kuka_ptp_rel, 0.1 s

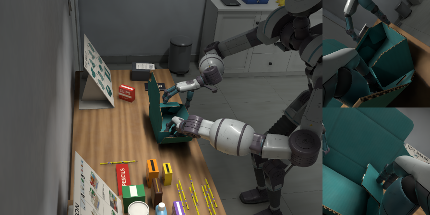R joints 63 43 -61 126 -4 -81 72, 679 -100 79, 40 -2 -91, 91 -5 40, 110, tips 22 -12 152, 29 120 153, 5 115 154. L joints 82 48 -70 92 105 -42 -77, 764 115 33, 37 -23 -90, 8 97 -21, 0, tips 18 -52 151, 28 -68 156, 6 -69 154. Torso joints 451. Base. Camera 1208 1431 1147, -23 -79 -56, -97 24 7

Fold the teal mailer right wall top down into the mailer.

R: PTP_REL {A1 0.03, A2 -0.02, A3 0.06, A4 -0.26, A5 0.08, A6 0.23, A7 -0.06}
R: GRIP(92.9)
R: SET_thumb({thumb_x 0.2, thumb_y 5.9, thumb_z 0.7})
R: SET_index({index_x -0.1, index_y 7.0, index_z 0.0})
R: SET_middle({middle_x -0.1, middle_y 8.9, middle_z -1.0})
L: GRIP(0.6)
